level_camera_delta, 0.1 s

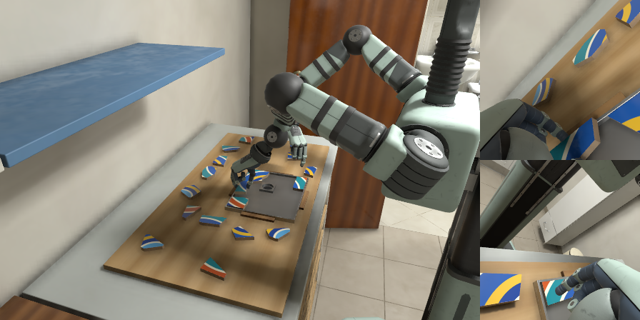R 198 565 1099, 1 100 -3, 28 -3 -96, 31, tips 13 9 104, 13 69 105, 5 37 62, -8 34 56. L 7 590 973, 0 100 0, 100 0 -7, 13, tips 14 -22 104, 14 -57 105, 5 -38 53, -9 -36 47. Base. Camera 639, 0 46 89, 100 0 0

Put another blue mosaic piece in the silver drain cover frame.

R519501506501470500500t500499500i500501500m500500500r499500500 L500500500500500500487t501486496i501514496m500500500r500500500 B500500500
